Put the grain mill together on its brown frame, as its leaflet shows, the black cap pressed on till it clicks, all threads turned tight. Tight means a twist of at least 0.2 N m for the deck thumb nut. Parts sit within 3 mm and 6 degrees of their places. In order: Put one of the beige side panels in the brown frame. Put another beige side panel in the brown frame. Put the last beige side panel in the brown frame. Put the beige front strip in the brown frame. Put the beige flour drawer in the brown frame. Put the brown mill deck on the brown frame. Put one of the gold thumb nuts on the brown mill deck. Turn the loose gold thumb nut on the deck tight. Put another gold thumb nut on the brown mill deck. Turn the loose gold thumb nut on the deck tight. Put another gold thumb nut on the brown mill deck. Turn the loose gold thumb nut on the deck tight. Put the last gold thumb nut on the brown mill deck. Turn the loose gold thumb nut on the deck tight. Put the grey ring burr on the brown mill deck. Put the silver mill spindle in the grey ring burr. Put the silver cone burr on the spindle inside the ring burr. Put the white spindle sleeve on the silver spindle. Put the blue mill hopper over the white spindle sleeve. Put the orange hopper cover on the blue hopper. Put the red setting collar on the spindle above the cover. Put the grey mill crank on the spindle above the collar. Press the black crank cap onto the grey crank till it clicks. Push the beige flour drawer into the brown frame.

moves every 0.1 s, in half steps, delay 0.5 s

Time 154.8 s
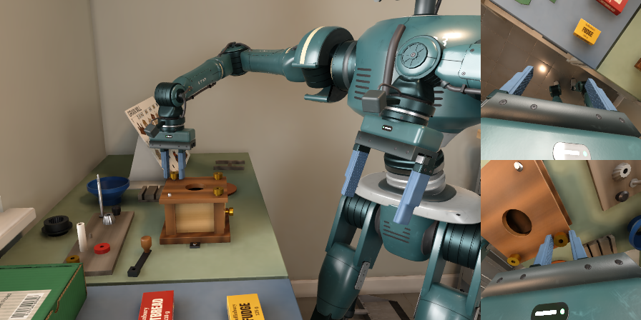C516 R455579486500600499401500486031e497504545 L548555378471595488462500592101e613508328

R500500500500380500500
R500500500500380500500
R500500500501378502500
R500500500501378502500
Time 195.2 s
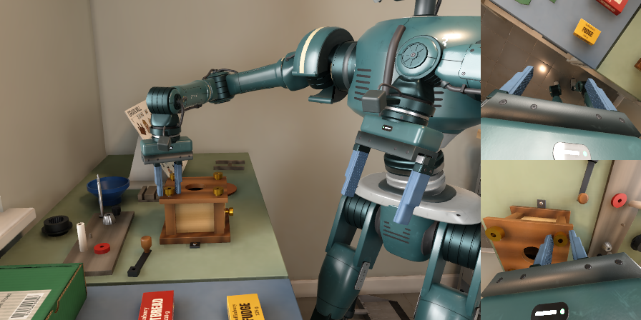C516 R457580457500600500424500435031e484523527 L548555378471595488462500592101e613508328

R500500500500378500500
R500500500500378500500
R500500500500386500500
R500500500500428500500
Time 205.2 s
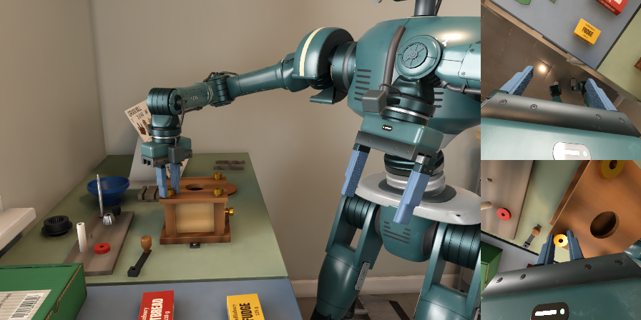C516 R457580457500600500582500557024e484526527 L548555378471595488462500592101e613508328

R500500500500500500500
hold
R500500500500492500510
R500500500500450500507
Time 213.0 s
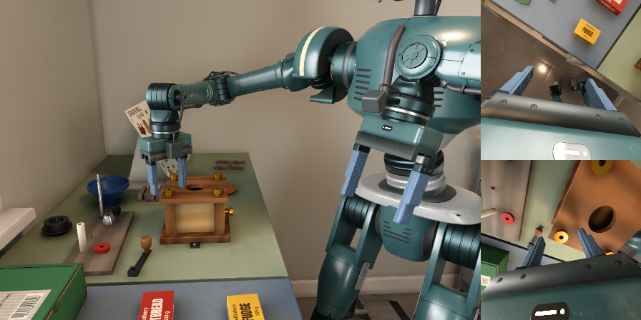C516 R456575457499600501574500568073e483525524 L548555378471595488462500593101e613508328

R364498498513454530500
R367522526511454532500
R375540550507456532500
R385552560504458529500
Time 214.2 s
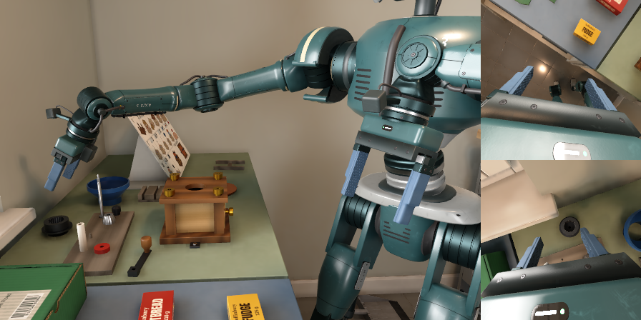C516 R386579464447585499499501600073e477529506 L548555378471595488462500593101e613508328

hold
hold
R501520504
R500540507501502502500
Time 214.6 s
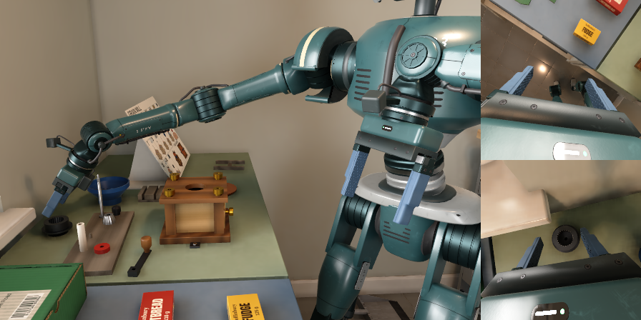C516 R382595466443582495493501600073e478534503 L548555378471595488462500592101e613508328

R500546507
R500534503
R501518502
R502506499
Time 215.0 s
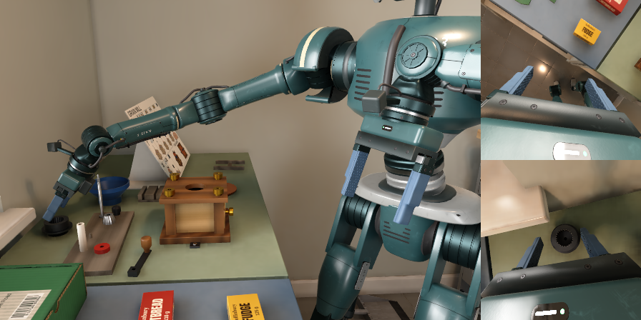C516 R382595466443582495493501600073e478535503 L548555378471595488462500592101e613508328

hold
hold
R500500500502500499474
hold
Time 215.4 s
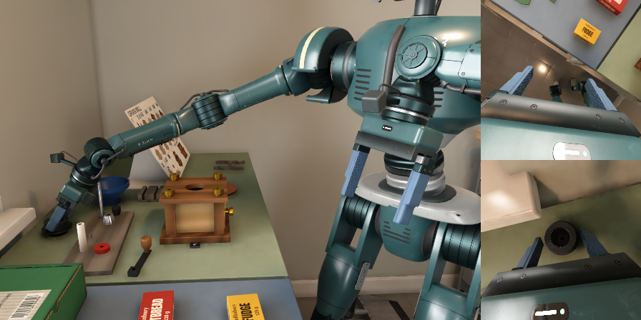C516 R382603467442581496494500600073e479538500 L548555378471595488462500592101e613508328

hold
hold
hold
hold
R500492500
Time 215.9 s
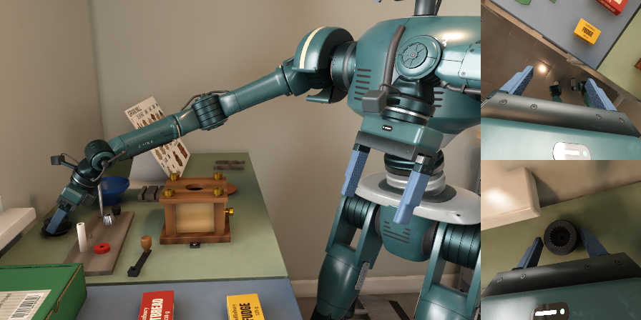C516 R382604467443582497494500600063e479538500 L548555378471595488462500593101e613508328

R500478500
R497450500498500501500
R499420498
R503392500
R506376501500498500500
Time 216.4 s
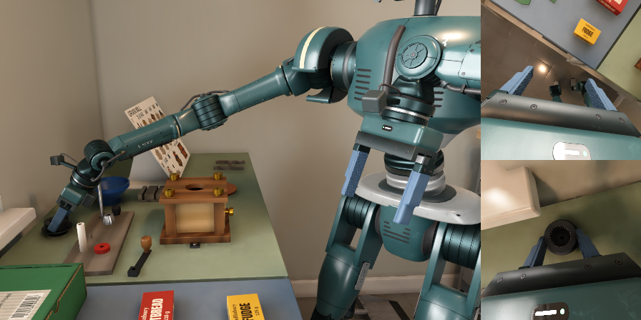C516 R382604467443582497494500600057e479537500 L548555378471595488462500593101e613508328

R507368502500496500500
R511368502
R517368503500496500500
R522370503500494500500
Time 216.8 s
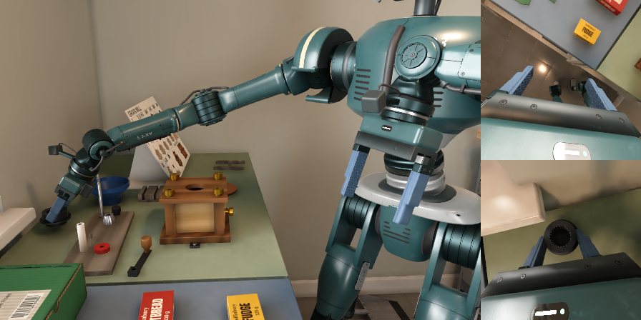C516 R382589467443582497494500600057e478532506 L548555378471595488462500592101e613508328

R530372507498490501500
R542376509498488501500
R560386513500484500500
R579402516500480500500
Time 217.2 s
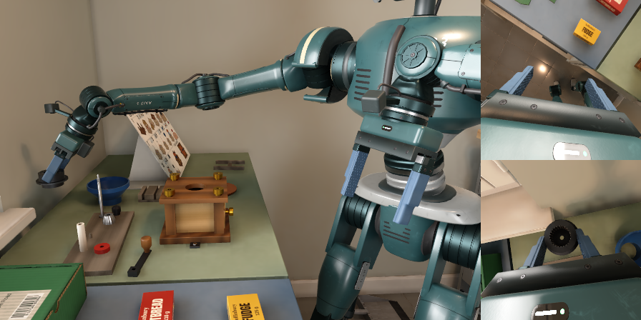C516 R384565467443582496492500600057e477522513 L548555378471595488462500592101e613508328

R600428521500474500500
R617462523500468500500
R625490522500462500500
R630504518500458500500
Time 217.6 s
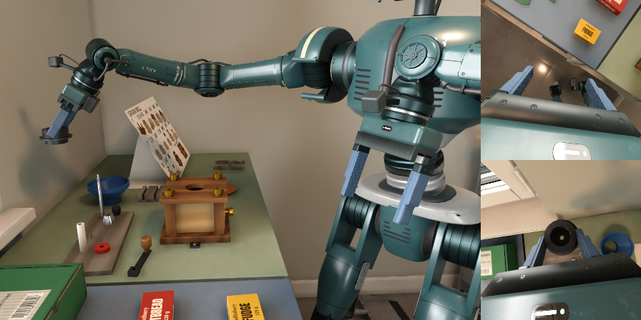C516 R392539469443582491485500599057e479515521 L548555378471595488462500592101e613508328

R632514510500450500500e600440585
R633524499499442498500e597456567
R625544487499434498500
R615568480500424497500
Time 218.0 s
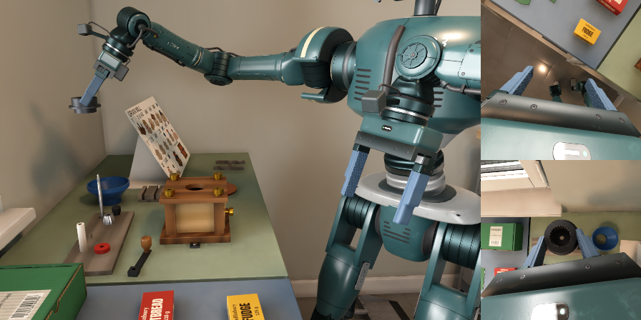C516 R414526473446582480465500594057e492506540 L548555378471595488462500593101e613508328

R601586482499422498500
R586600491499424498500
R573606501500430500500e512512509
R560602508500438500500e496518501
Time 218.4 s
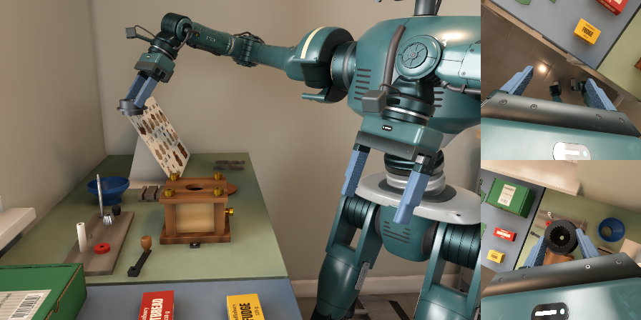C516 R441531474457582462433499574057e512496555 L548555378471595488462500593101e613508328

R548584507497450500500e492516499
R533560508497464500500
R521534505500480500500
R508512501501492502500
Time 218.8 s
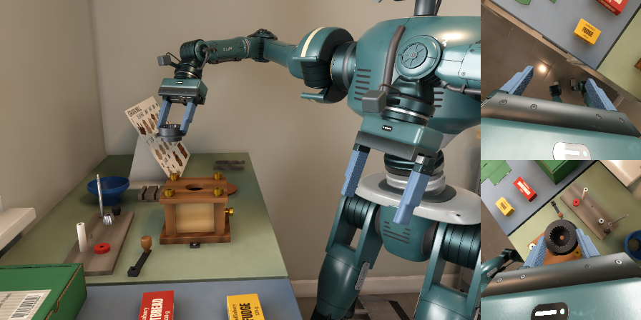C516 R461550471484582445404500528057e518496558 L548555378471595488462500592101e613508328

hold
R498498501500500500500
hold
hold
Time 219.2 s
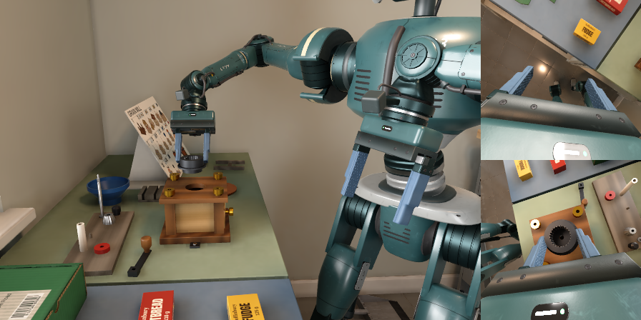C516 R470566473502581442400500496057e516498558 L548555378471595488462500592101e613508328

R500518500
R500538500503500500500
R500542500
R500532500
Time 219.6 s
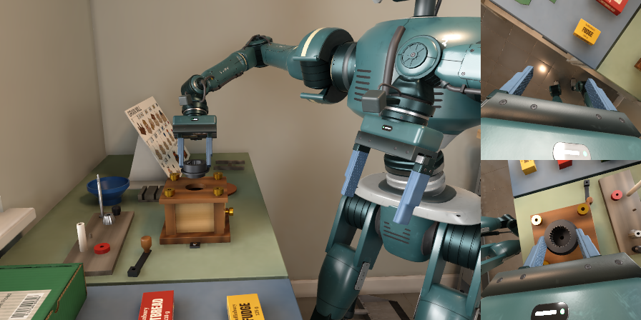C516 R471567473503582443400500494057e516498557 L548555378471595488462500592101e613508328

R501524502
R501518502
R500510500
R500502500
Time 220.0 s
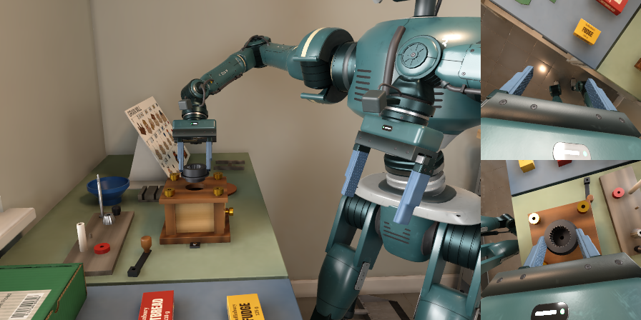C516 R470574472503583444400500494057e513499556 L548555378471595488462500592101e613508328

hold
hold
R500500500500500500511
hold
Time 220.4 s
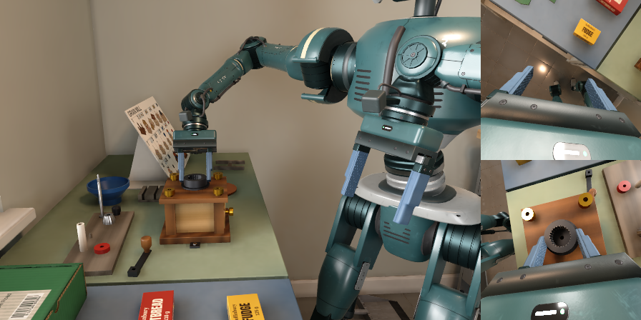C516 R471578473503582443400500494057e512499555 L548555378471595488462500593101e613508328

hold
hold
R500490500
R500470500
R481454504506500501500
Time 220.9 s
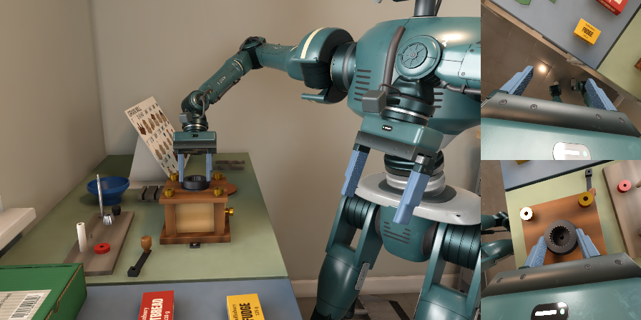C516 R470578473503582443400499494067e512499555 L548555378471595488462500593101e613508328

R446446508514498499500
R410456512523498501500
R383476517531498502500
R371492521535498504500
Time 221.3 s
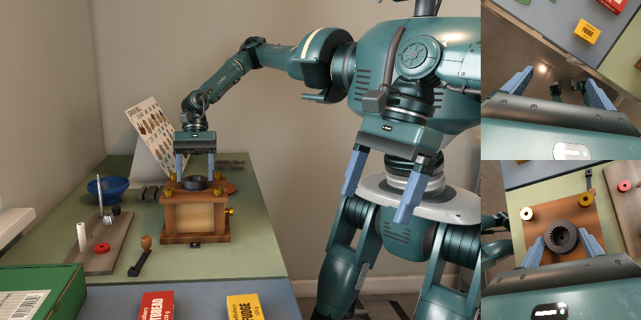C516 R470576472503582443400499494068e513499556 L548555378471595488462500592101e613508328

R368498520535498504500
R367498521535498504500
R365498520535496504500e419536401
R373502520534496505500e428524392
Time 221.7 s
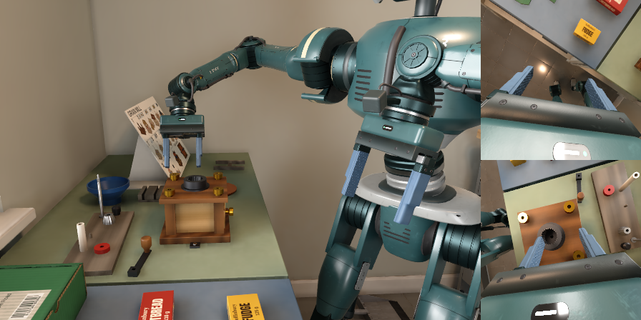C516 R453566475503590457400500493068e504502551 L548555378471595488462500592101e613508328

R384508518531498505500e440512388
R407518516526498505500
R442528508518498504500
R469530505510498503500
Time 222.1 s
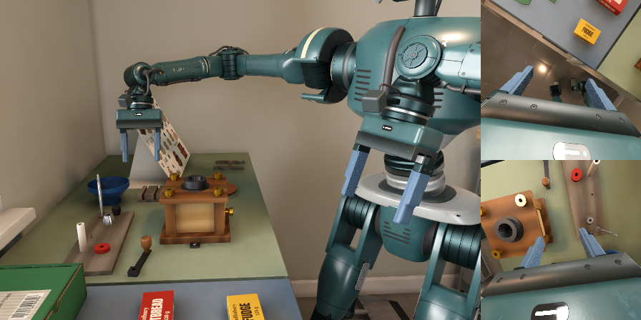C516 R429566480502597477400500491068e486511533 L548555378471595488462500592101e613508328

hold
R497506502
R500502500501500502500
hold
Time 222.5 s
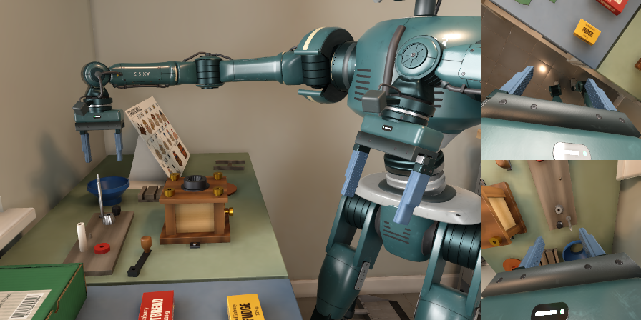C516 R407568483501600497401501490068e475513512 L548555378471595488462500592101e613508328

R499508498500500500460
R500530500
R501552502500498503500
R501560502
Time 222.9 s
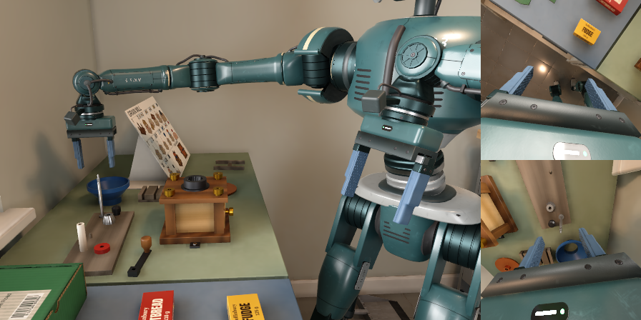C516 R405572484500600500401500489068e475514510 L548555378471595488462500593101e613508328

R500554503500500500500
R500544500
R500532500
R500516500
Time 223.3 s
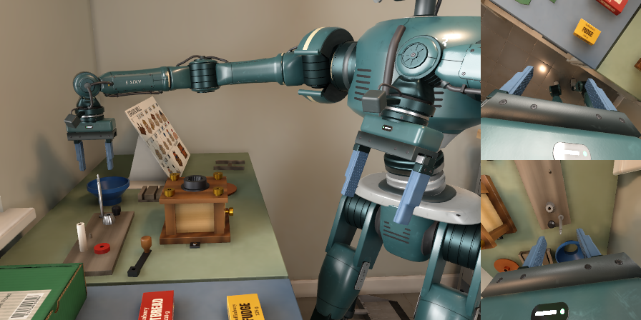C516 R405576484500600500401500489050e475516510 L548555378471595488462500592101e613508328

hold
R500500500
hold
R500500500500500500472
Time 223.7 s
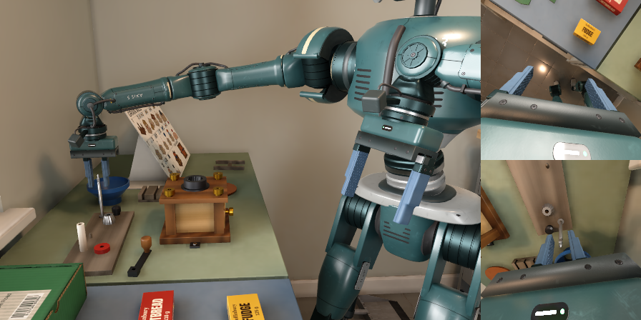C516 R405587484500600500401500489028e475519508 L548555378471595488462500592101e613508328

hold
hold
hold
hold
hold
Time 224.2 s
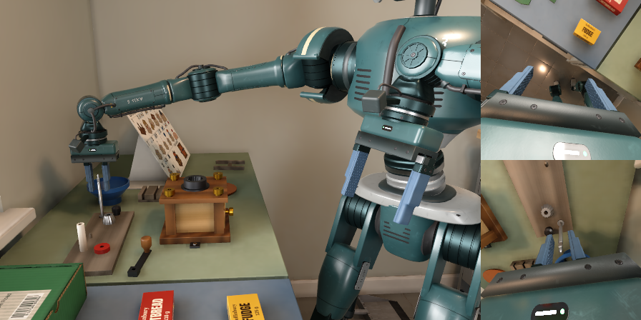C516 R405588484500600500401500489019e475520508 L548555378471595488462500592101e613508328

R500492500
R500472500
R504448499
R515424497
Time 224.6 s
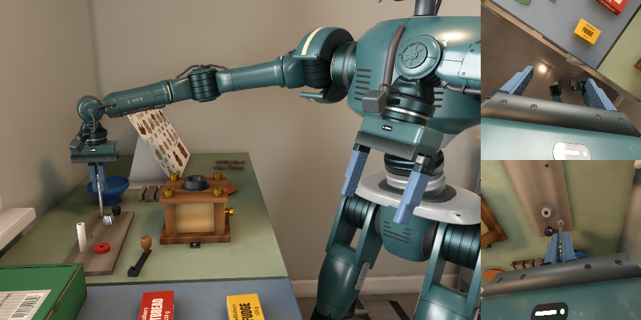C516 R405588484500600500401500489006e475520508 L548555378471595488462500592101e613508328

R534410495
R558402492500502500500
R580404488
R598414485500502500500
R610428481499504498500
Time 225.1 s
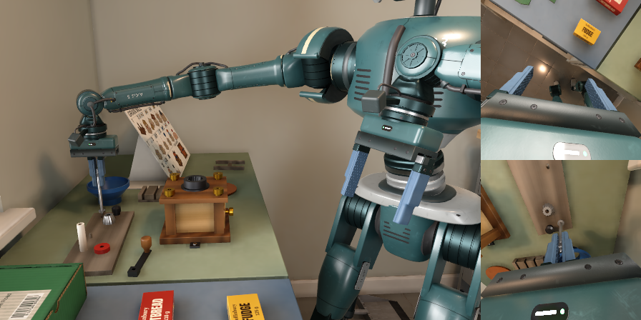C516 R406580484500600500401500489006e476516512 L548555378471595488462500592101e613508328

R617440480
R622448480500502497500
R625456480500504497500
R623472478
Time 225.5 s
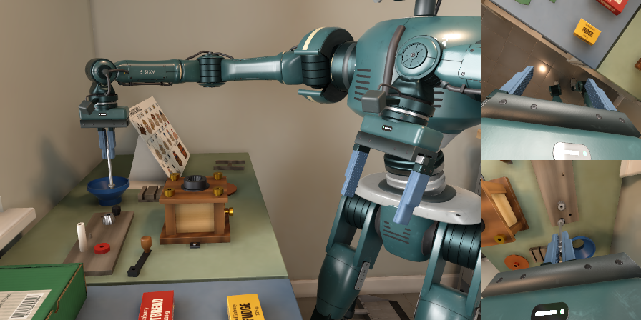C516 R419560481498600500401498490006e482510527 L548555378471595488462500593101e613508328

R617494480
R603514484500502497500
R573522488
R543520491499502498500
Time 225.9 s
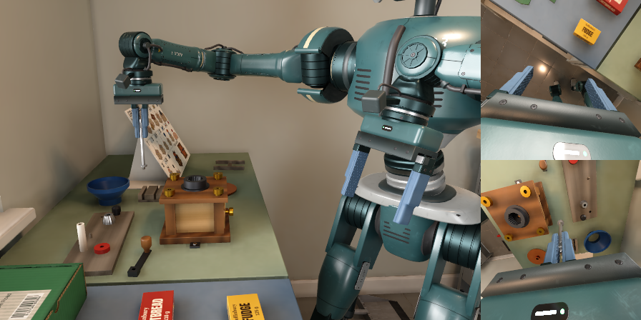C516 R447546476499600500400499492006e489507537 L548555378471595488462500592101e613508328

R519510496
hold
hold
hold
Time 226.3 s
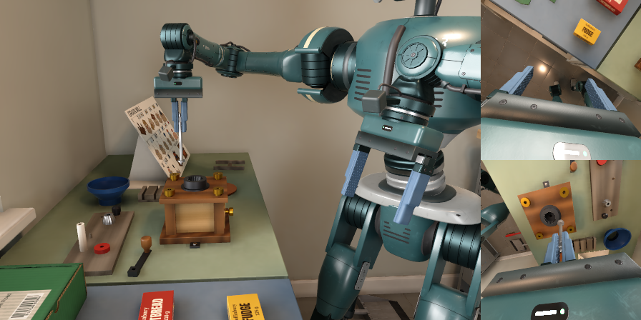C516 R467547473499600500400499494006e494506542 L548555378471595488462500593101e613508328

hold
R499520498
R500540500
R500544500
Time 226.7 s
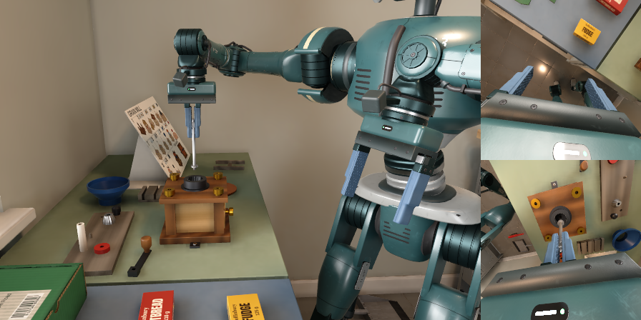C516 R471549472500600500400499494006e494505543 L548555378471595488462500593101e613508328

R500534500
R500530500
R500530500
R500528500
R500522500
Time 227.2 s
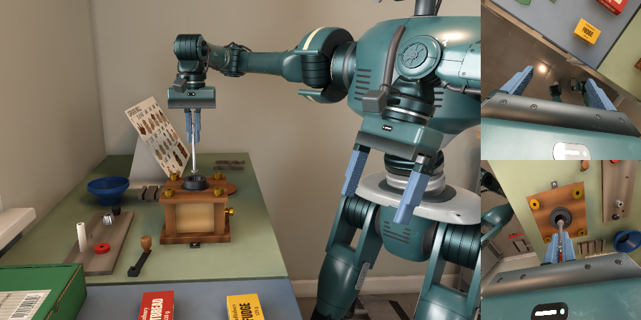C516 R471555472500600500400500494006e495506543 L548555378471595488462500593101e613508328

R500512500
R500504500
hold
hold
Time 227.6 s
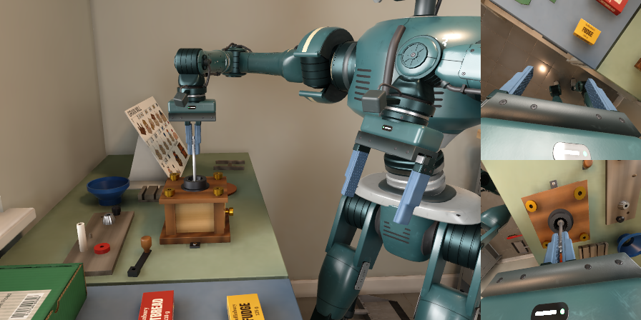C516 R471561472500600500400500494006e495506543 L548555378471595488462500592101e613508328

R500500500502500499538
R500498500
R500496500
R500492500
R500476500
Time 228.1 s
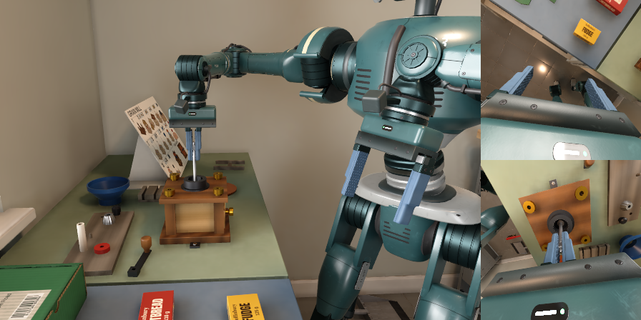C516 R471563472500600500400499494006e495506543 L548555378471595488462500592101e613508328

R500458500
R499446498
R496442501497500500500
R476432501493506500500
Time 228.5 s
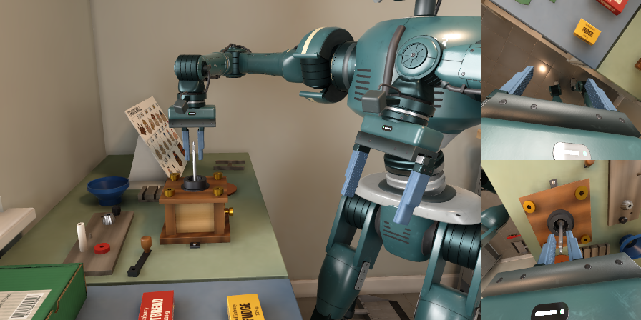C516 R471562472500600500400500494035e494506543 L548555378471595488462500592101e613508328

R450432500488514501500
R419466498482522499500
R396512500476526501500
R387546502474528502500
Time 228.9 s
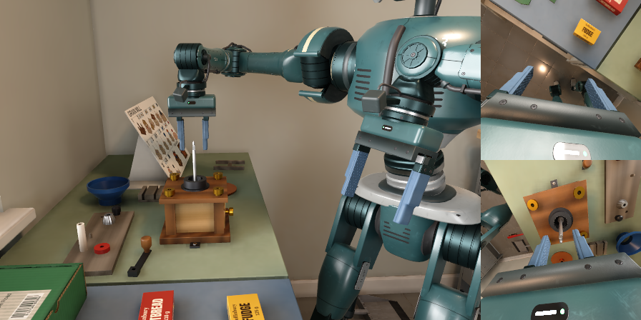C516 R471553472500600500400500494044e494505543 L548555378471595488462500592101e613508328

R390562502475528503500
R394570501476528505500
R398576503478526507500
R404582501479524508500
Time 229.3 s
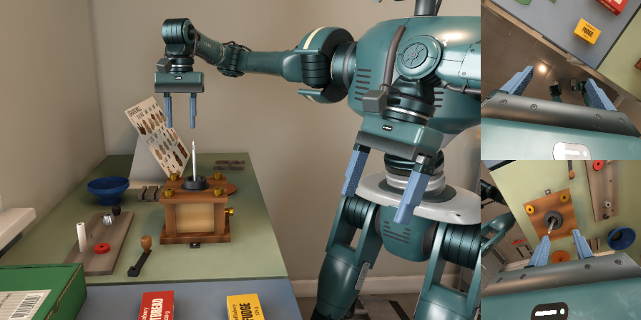C516 R458543472500599489400500506044e493505542 L548555378471595488462500593101e613508328

R410590502480524510500
R424600501484520509500e478518474
R438608504488516507500e479520471
R457608502492512506500e479524468
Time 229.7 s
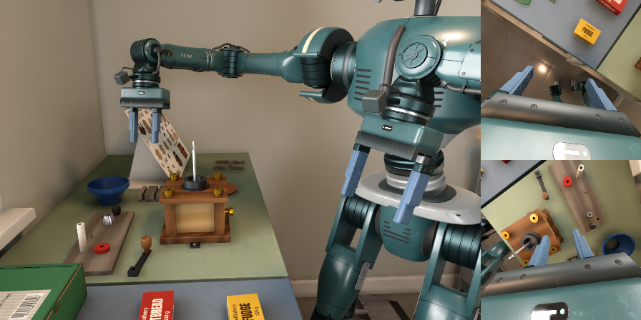C516 R435556473493596472403501526044e491507540 L548555378471595488462500593101e613508328

R472600503495508504500
R488578501
R496552501
R498526501500500503500
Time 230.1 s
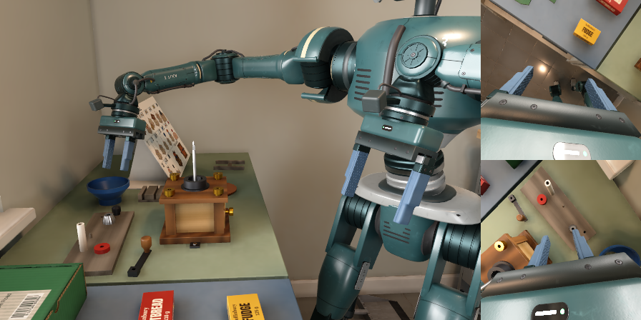C516 R417575473483591462409500540044e487511534 L548555378471595488462500593101e613508328

hold
hold
hold
R502520499
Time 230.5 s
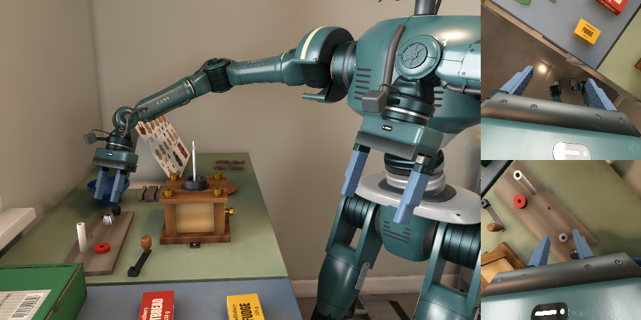C516 R412594474480589460411500545044e484516529 L548555378471595488462500593101e613508328

R503542500
R503546500
R500536500
R500520500
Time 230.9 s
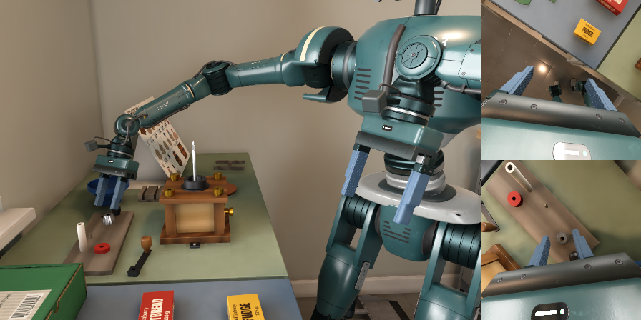C516 R412595474479589459411500545044e484517529 L548555378471595488462500592101e613508328

hold
hold
hold
R500500500500500500476
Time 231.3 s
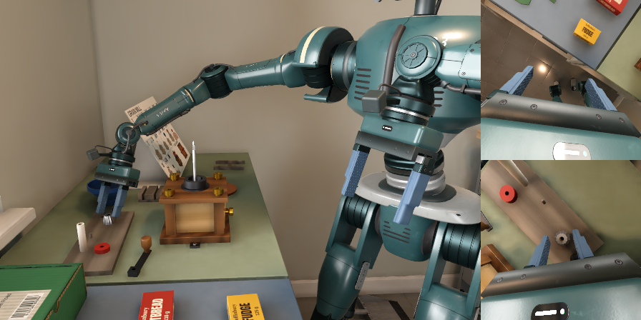C516 R412604474479589459411500545044e483520526 L548555378471595488462500593101e613508328

hold
hold
hold
hold
hold
